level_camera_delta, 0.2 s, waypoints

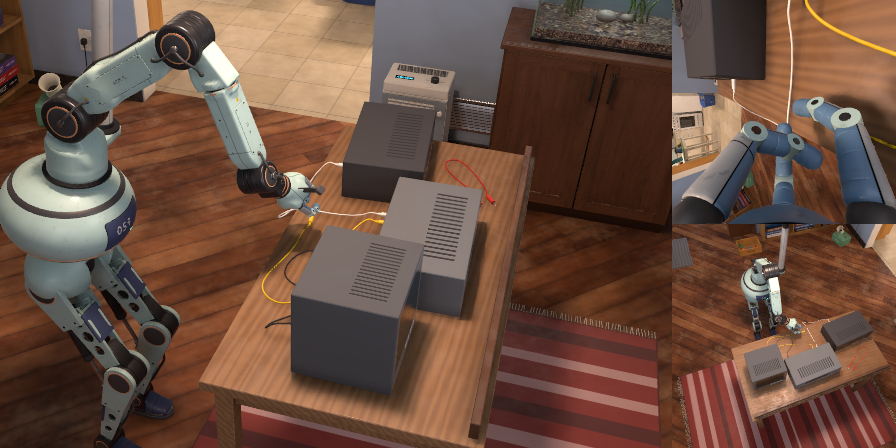R -20 1206 1780, 50 63 60, -50 77 -39, 28, tips 0 28 103, 17 10 147, -17 10 146. Base. Camera 1307, 2 58 81, 100 -3 0

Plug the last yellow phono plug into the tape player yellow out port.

R476516489493467493501t500500500i500500500m500501500 B500500500
